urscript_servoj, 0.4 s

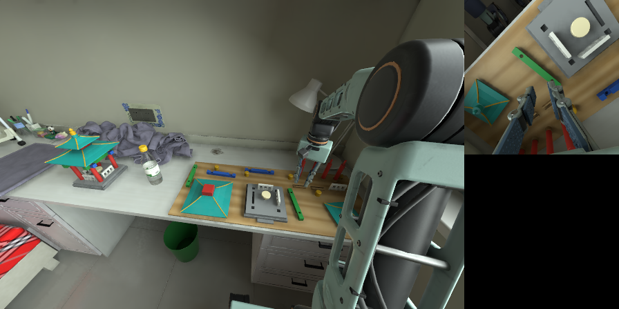R joints 1 18 -8 100 3 64 16, 486 -65 135, -2 0 -100, 43 90 -1, 25. Torso joints 218. Base. Camera 6 148 589, 79 12 -59, 15 -99 0
servoj([0.0250, 0.3068, -0.1396, 1.7450, 0.0448, 1.1152, 0.2709])
rq_move(208)
set_torso([0.218])
set_base([0.000, 0.000, 0.0000])

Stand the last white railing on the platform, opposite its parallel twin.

servoj([0.0787, 0.3918, -0.2125, 1.6444, 0.0860, 1.1271, 0.4311])
